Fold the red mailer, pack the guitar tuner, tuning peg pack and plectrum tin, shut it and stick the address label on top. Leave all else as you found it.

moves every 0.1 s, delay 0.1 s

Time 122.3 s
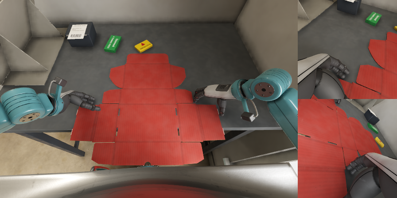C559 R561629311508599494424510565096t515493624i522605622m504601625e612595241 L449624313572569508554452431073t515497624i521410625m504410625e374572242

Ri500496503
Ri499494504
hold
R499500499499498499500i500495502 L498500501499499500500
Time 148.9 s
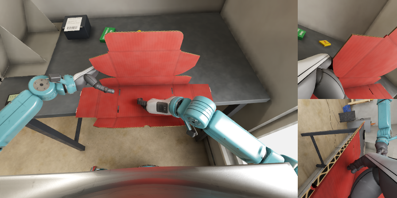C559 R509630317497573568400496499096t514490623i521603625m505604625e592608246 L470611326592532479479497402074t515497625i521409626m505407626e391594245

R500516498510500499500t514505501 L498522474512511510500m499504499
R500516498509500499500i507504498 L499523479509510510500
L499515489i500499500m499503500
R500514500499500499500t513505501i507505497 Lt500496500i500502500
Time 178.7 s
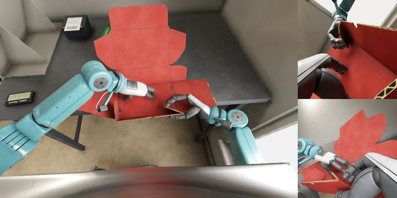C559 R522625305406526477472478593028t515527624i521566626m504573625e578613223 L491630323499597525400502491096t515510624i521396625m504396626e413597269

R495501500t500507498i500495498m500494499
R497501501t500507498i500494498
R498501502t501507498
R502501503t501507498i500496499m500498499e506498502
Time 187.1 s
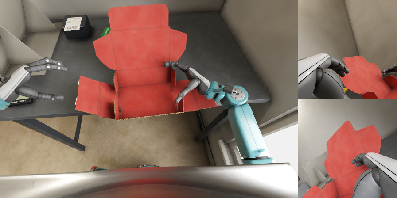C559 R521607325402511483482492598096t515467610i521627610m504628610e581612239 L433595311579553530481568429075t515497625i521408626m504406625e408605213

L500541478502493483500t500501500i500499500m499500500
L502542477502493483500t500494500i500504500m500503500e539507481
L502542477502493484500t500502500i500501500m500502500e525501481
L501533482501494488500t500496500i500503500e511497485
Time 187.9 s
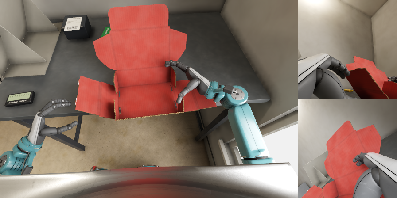C559 R521607325402511483482492598096t515465608i521628609m504628610e581612239 L433618299586523545516572432061t515489625i521414625m504412625e425608202

hold
hold
R500500499 L500499500
R500500498 L500499499
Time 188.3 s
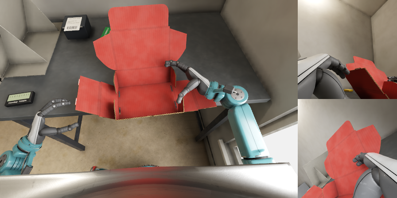C559 R521607325402511483482492598096t515465608i521628609m504628610e581612239 L434618299586523545516572432069t515495625i521411626m504411625e424608202

hold
R500500500
hold
L502501501
R500505499t500502502i500498502m500499501 L512507505e498500501
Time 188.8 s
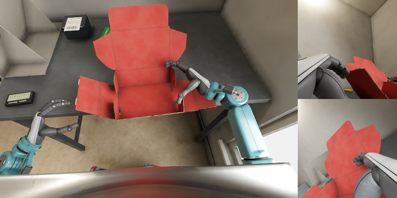C559 R521607325402511483482492598096t515465608i521628609m504628610e581612238 L434618299586523545516572432069t515495625i521411626m504411625e425608202

R500510499m500498502 L523514510e501502504
R500512499i500498501m500499500 L529518512e505504507
R501511499t500505503i500496502m500497501 L528517511e504504508
R502509499t499511507i500492504m500495502 L518511507e500502505
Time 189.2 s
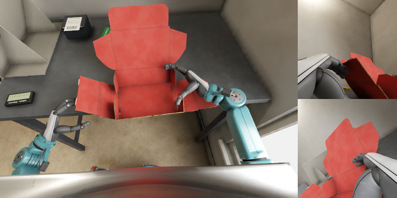C559 R521610325402511483482492598096t518468610i521625611m504627611e580613238 L445624303586523545516572432069t515495625i521411626m504411625e426609204

R502507499t498518509i500487506m500492503 L507503504500501502500e497500503
R502506499t497517508i500488505m499493503 L503494507504504506500
R502505499t496513506i500491504m499494503 L504488513507507511500
R503505500t496508504i500495503 L505485517509508514500
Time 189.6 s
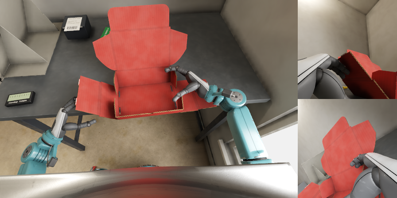C559 R522612325402511483482492598096t520488621i521611617m505619614e580612238 L447623306587528541506576435069t515495625i521411626m504411625e423610208

R503505500t496505502i500496502m499497502 L506484517509508514500
R502505499500500501500t495505501i500495502m499496502 L507484516509508513500
R501505498t495506501i500494503m499494504 L508485517509509513500
R501506498t495506500i500493503m499493504 L510486518510510512500
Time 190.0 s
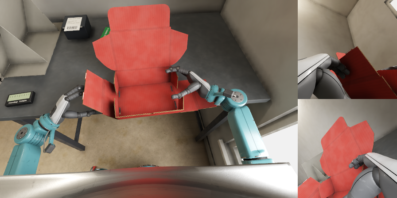C559 R523612325402511483482491598096t521498624i521606620m506615616e581612238 L450617313585540535483583447069t515495625i521412626m504411625e416610217

Rt496508501i500492504m498492505 L513487518509511512500
R500506498t496507500i500492503m498492504 L515488518509512511500
R500506498t496514502i500486506m497486507 L515488517509512511500
R500507499t496517501i500481504m497480505 L517490517508512511500
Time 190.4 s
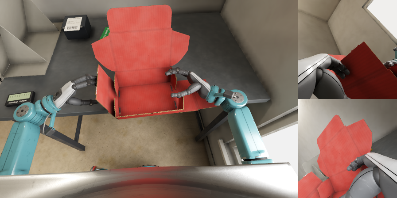C559 R523612325402511483482490598076t520509625i521596625m507606622e580612238 L456612320583549527461585464069t515495625i521412626m504411625e411609231

R501507499t496515500m497482503 L518492515507511511500
R501507499t497512498i500487499m497486500 L512495509504507507500
R501507499t498509497i500491498m497491499
R500508499t498506497i500493498m497491499
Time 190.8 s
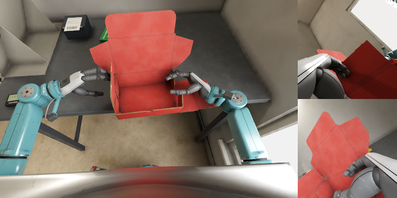C559 R524613325402511483482489598039t519528625i521577626m507586625e580613238 L461610324580556522449582474068t515495625i521412626m504411625e409607240

R500508499499500500500t498498499i500499499m498495500 Li501499499
R500509499t497491500i500503499m498499500
R500510499499500501500t496488501i500503500m499498501
R499511498499500501500t494484501i500505500m499499500
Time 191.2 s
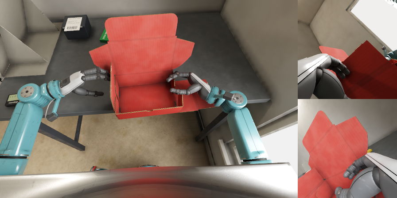C559 R524613325402511484482488598035t522528623i521576625m507581625e580613238 L461610324580556522449582474069t515495625i522412625m504411625e409607240

R499512497t493489502i500500501m497495501
R499512496499500501500t491488501i500499500m496495500 Li500499501
R499513496500500501500t490495501i500497500m496498501
R499514496t491497500i500495500m497495500
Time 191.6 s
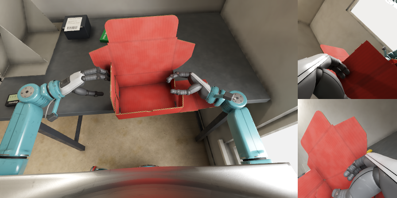C559 R524614325402511484482487598036t524524624i521576625m506575625e580613238 L461610324580556522449582474069t515495625i522411625m504411625e409607240

R499515496t491502500i500497500m498499500
R498515496t492508498i500492499m498496499
Rt492509497i500491498m498496499
Rt492501499i500494499
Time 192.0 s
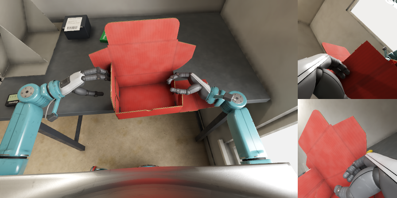C559 R524614325402512484482486597018t523537622i521568624m506572625e580613238 L461610324580556522450582474069t515495625i521411626m504411625e409607240

R499513497t493493501i500499500m498497500 Li500499500
Rt493488503i500502501m498499500
Rt493487503i500503501 Li499499500
Rt493487502
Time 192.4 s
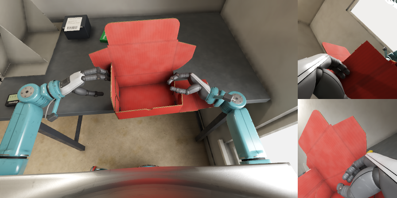C559 R524614325402512484482486597018t522537622i521568625m507571625e579613238 L461610324580556522450582474069t515495625i521411626m504411625e409607240

Rt493488502i500502500 L501501502
Rm497500500
Rt493489501i500501500 Li500500499
hold
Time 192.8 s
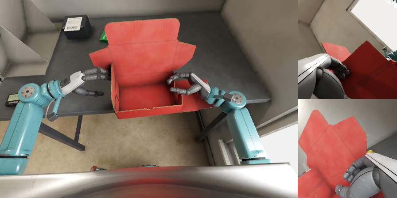C559 R524614325402512484482486597022t523533623i521570625m506571625e580613239 L461610324580556522450582474069t515495625i521411625m504411625e410607240

Rt493490501i500501500
hold
Li501500501
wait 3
Rt492491501
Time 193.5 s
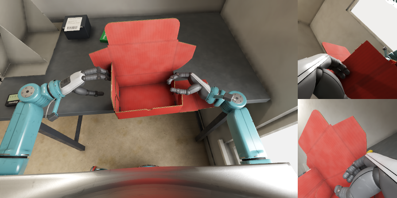C559 R524614325402512484482486597024t524532623i521571625m506571625e580613239 L461610324580556522450582474069t515495625i521411626m504411625e410607240

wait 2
R499514496500500501500
R499515496502500502500
R498515496502501502500
Rm498501500 Li500500499
Rt490490502
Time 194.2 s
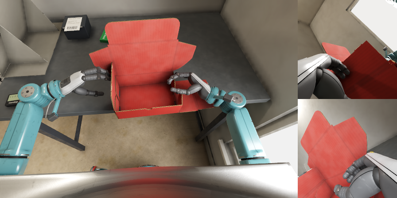C559 R524614325402512484482482597023t525533623i521571625m506570625e579613239 L461610324580556522450582474069t515495625i521411626m504411625e410607240

hold
hold
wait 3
Li499500501
hold
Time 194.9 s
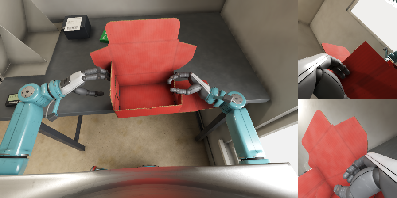C559 R524614325402512484482482597023t525532623i521571625m506571625e579613239 L461610324580556522450582474069t515495625i521412625m504411625e410607240

hold
Li500499500
hold
Li501499500
L501500501501501500500
L508499507503506504500
L517499513504511508500
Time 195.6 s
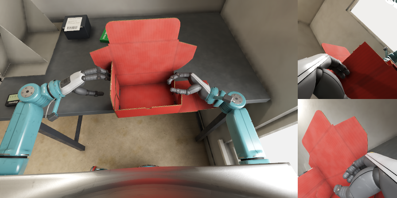C559 R524614325402512484482482597023t525532623i521571625m506571625e579613239 L461610324580556522449582476069t515495625i521411626m504411625e410607243

L522502516504513511500t500497500i500501500m500501500
L524507513502512513500t500492500i500504500m500503500
L523512509501510515500t500488500i500506500m500505500
L521515506501507516500t500489500i500506500m500505500
